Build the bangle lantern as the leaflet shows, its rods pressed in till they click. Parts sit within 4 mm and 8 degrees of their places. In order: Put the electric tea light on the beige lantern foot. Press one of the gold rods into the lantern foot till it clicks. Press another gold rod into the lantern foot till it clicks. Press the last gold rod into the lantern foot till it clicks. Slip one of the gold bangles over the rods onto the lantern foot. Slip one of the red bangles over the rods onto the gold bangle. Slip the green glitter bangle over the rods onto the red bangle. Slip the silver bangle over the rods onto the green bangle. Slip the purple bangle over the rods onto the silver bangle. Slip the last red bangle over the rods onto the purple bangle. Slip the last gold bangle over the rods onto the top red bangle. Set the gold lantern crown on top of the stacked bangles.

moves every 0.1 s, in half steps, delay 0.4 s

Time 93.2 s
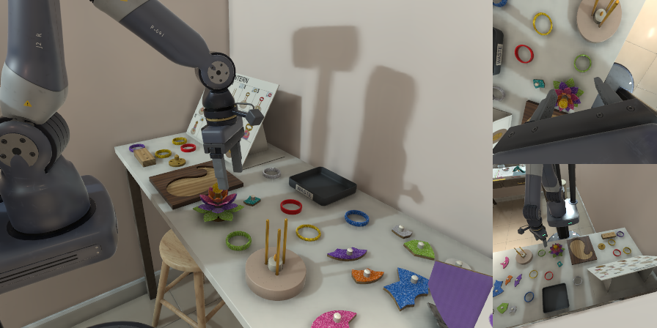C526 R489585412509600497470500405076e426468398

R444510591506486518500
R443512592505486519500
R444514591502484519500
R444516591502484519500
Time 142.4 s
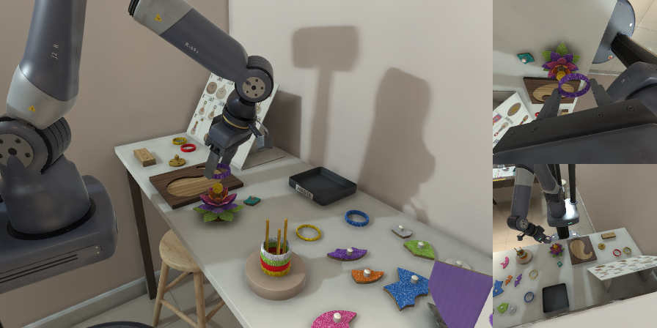C526 R487582409465591521450501413058e444476392

R564494413
R560496418
R547504436
R533508454
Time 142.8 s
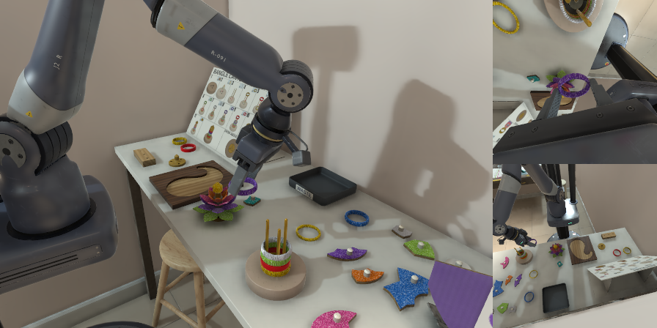C526 R502581389465591521450500413058e454482384

R516510478
R504508495
R498504501
hold
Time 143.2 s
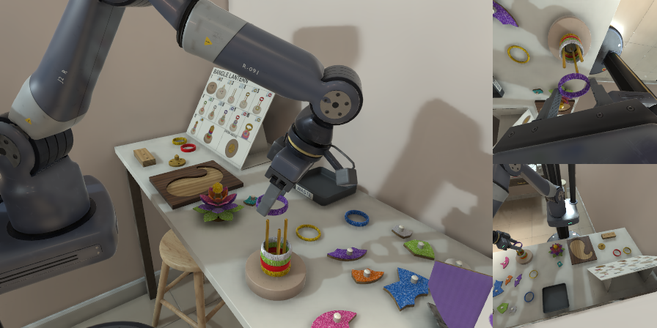C526 R513581373464591520450500413058e461490377

hold
hold
hold
R497500502
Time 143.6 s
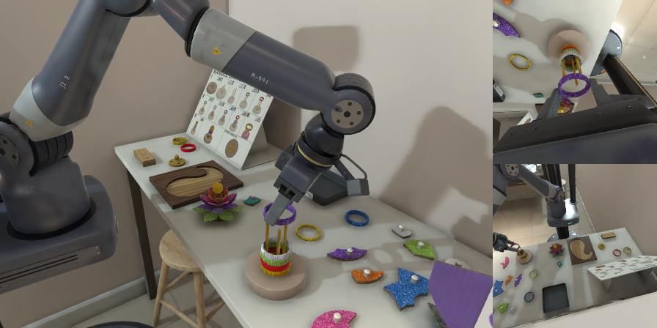C526 R515583371465591520450500413058e462491376

hold
hold
R497498500
hold
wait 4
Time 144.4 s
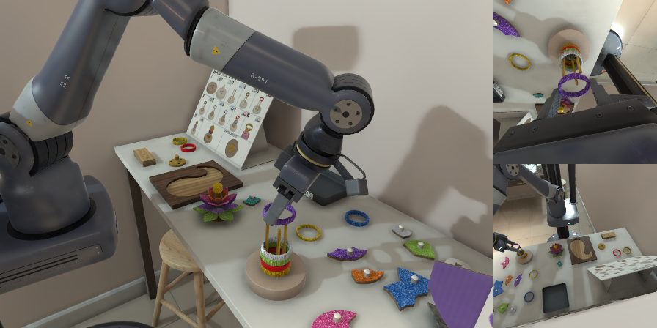C526 R514583372465591520450500413058e462490376

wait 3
R497508500
R494516499
R496518501
R498518501
R500530500
R499544498
R497552500
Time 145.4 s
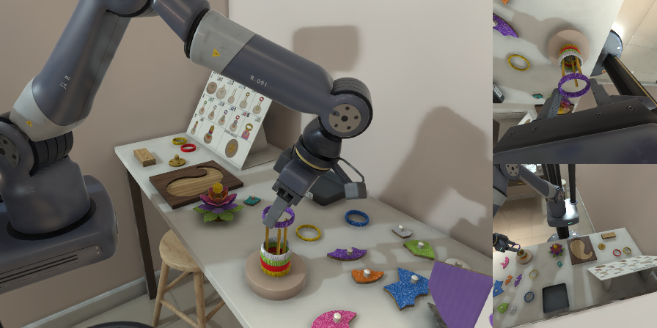C526 R514585372465591520450500413058e463491376

R497550500
R498536501
R500518500
hold
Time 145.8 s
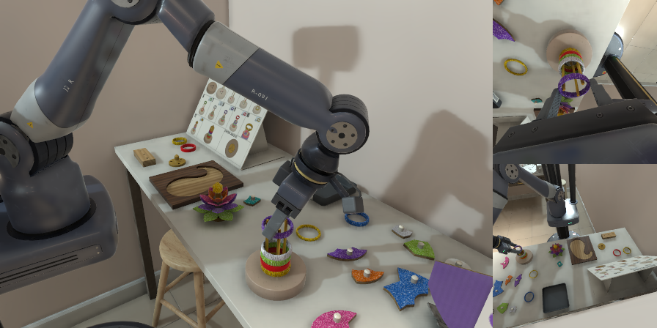C526 R514593372464591520450500413058e466495375

hold
R497500500500500500515
hold
hold
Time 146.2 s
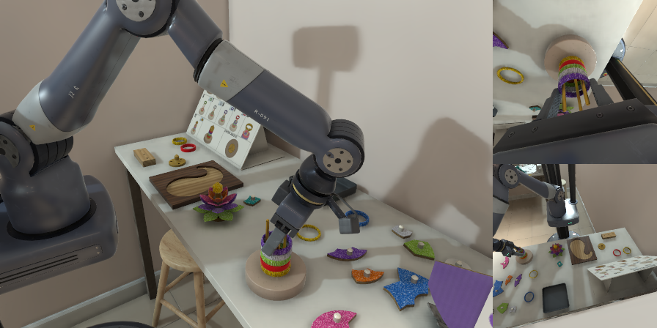C526 R514600372465591520450500413058e468497375

hold
R500494500
R498476501
R496456505
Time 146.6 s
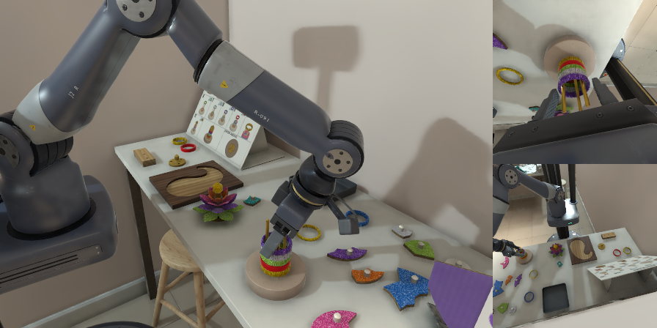C526 R514600372464591520450500413073e468497375

R487436525
R478430550500500500504
R466452577
R458482593
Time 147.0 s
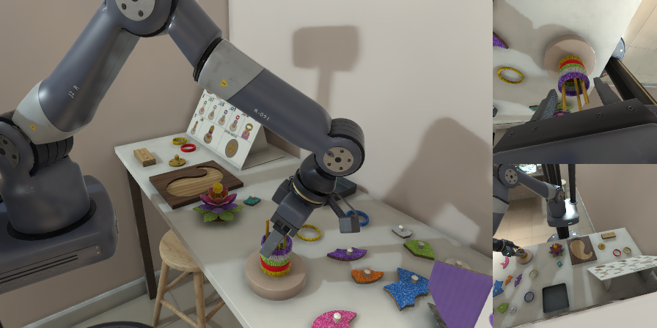C526 R514598372465591520450500413073e467496375

R455496598
R455498598
R454500601
R456502600
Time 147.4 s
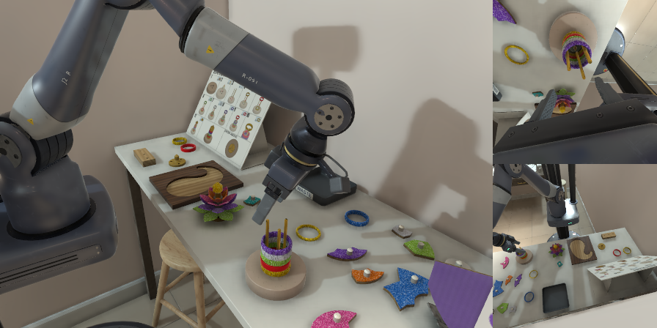C526 R508586385465591520450500413077e458486384

R456502597
R456502597
R456504597
R456506600
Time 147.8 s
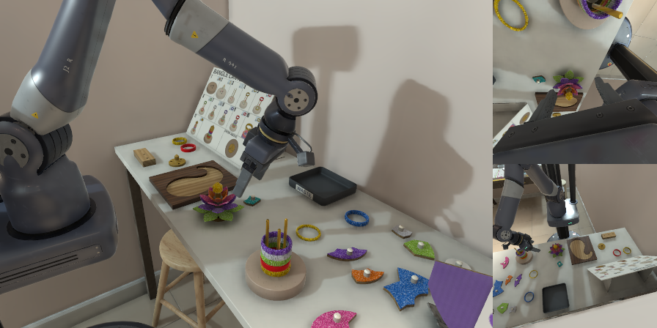C526 R500586404465591520450500413077e453482391

R457506599
R456508597
R456510597
R458510596
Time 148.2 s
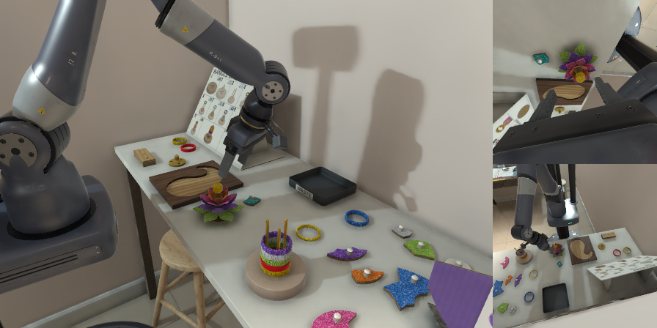C526 R489587429465591520450500413077e447479403

R458512596
R456514597
R457516599
R458518596
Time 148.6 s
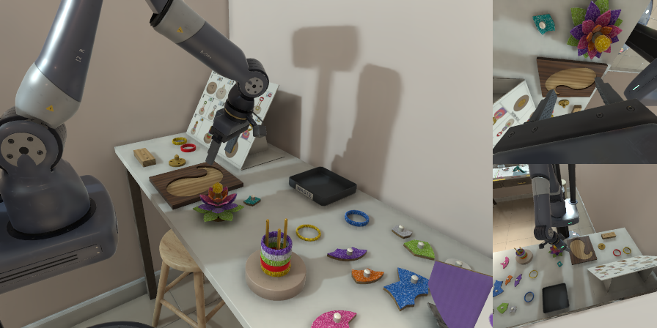C526 R480589450464591520450500413077e444479413

R458520596
R458520596
R459522595
R459522595
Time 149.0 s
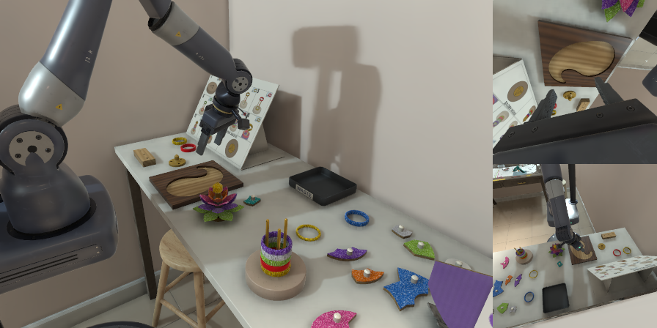C526 R471593472464591520450500413077e442482425

R459522595
R458524596
R457526594500500500500
R458524593
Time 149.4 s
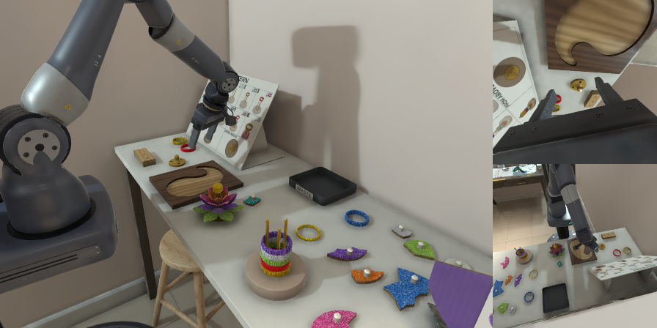C526 R462598494464591520450500413077e440488437

R459524595502500499500
R461524591
R468522573
R478518547
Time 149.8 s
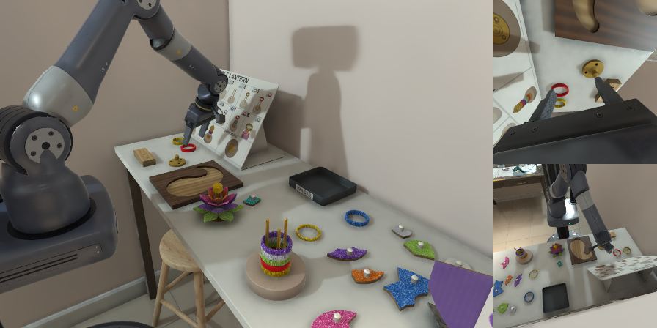C526 R452603515464591520451499413077e437498450

R490512523
R498508507
hold
hold
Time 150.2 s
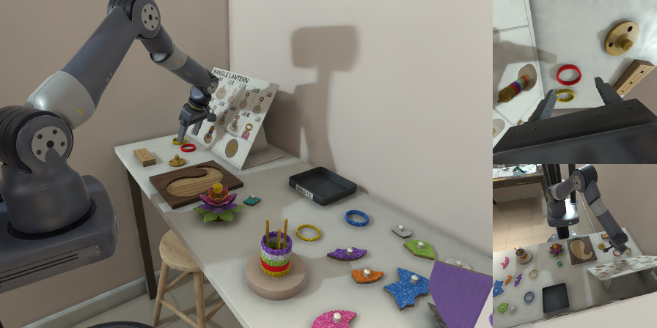C526 R445609533465591520451500413077e434507460

hold
hold
hold
R501498494
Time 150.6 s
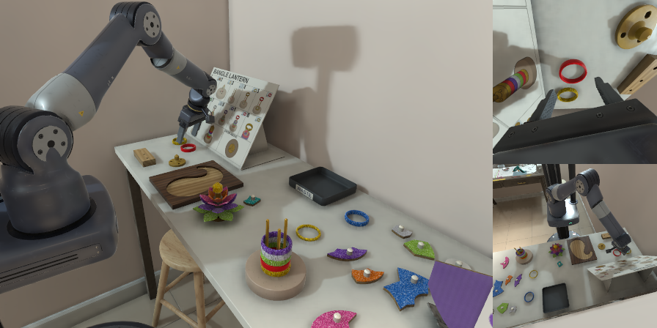C526 R444610535465591520450500413077e434509461

hold
hold
R500498497
hold
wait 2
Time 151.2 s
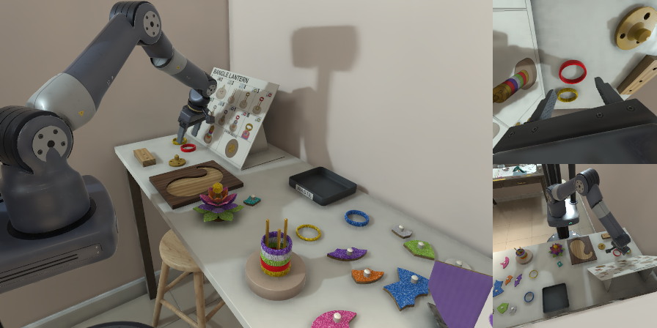C526 R444610535465591520450500413077e434508461

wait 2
R499516496
R499536493
R499538496
R500530497500500500478
R499516498
R500506497
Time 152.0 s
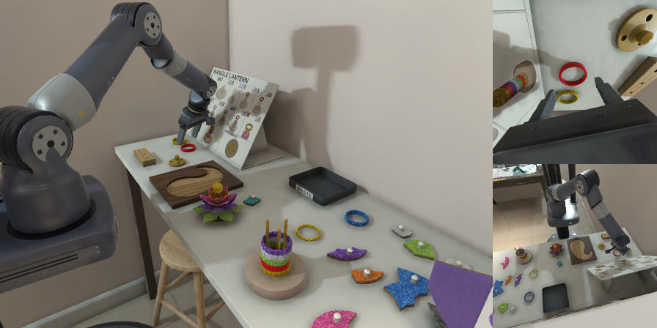C526 R444614534465591520451500413077e435510462

hold
hold
R499500498500500500494
hold
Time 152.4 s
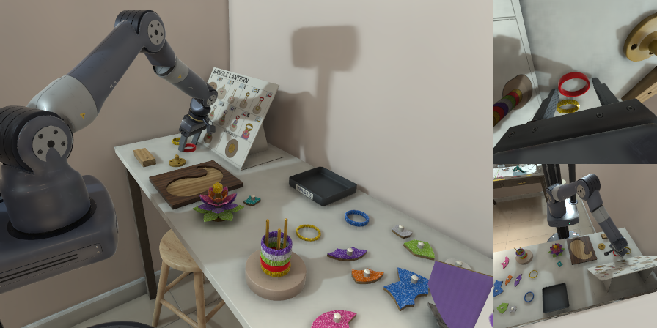C526 R444619534465591520451500413059e435513463

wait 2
R499478496
R503458488
R519454455
R533462421
R539464407
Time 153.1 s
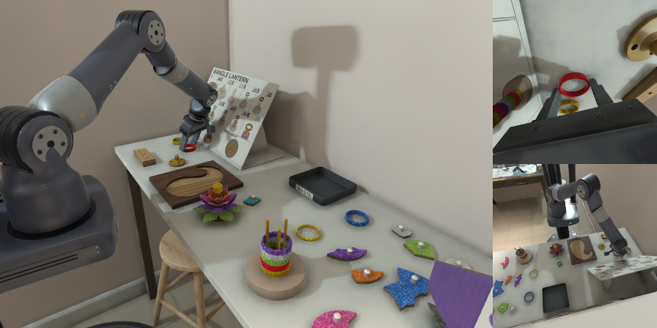C526 R444618534464591520451500413058e435512463

R539466404
R539468404
R541468405
R539466407
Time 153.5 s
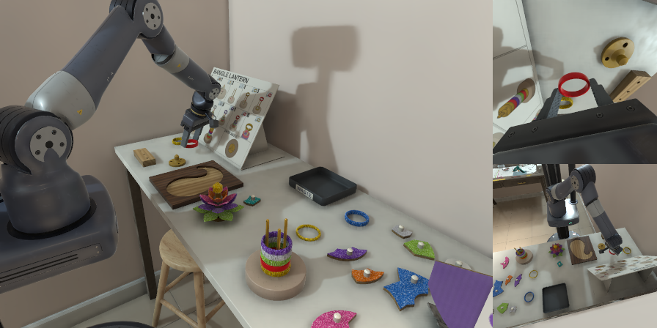C526 R450609520465591520450500413058e437501453

R539466404
R541468403
R541472405
R541472405500500500500
